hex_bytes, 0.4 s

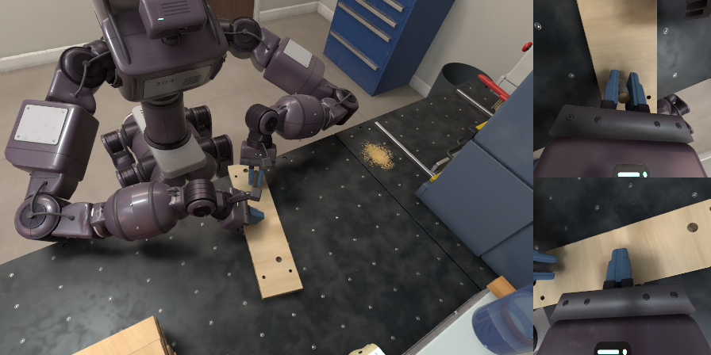R 56 737 433, 79 61 11, 14 0 -99, 0. L 51 733 556, -2 90 -44, -100 0 3, 14. Camera 1635, 9 79 61, 99 -11 0

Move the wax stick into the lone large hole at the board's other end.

7F57FD807800800800FFF86D7DA7347F480281AFFF
